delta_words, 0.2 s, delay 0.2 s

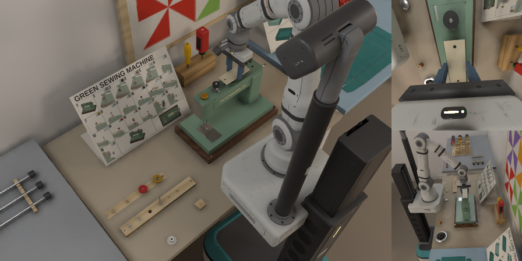R 145 1032 1062, 1 100 -1, -65 1 76, 43. Base. Camera 2079, 0 79 61, 100 0 0

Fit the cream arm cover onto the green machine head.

R right 1 down 5 near 1 close 10 B500500500
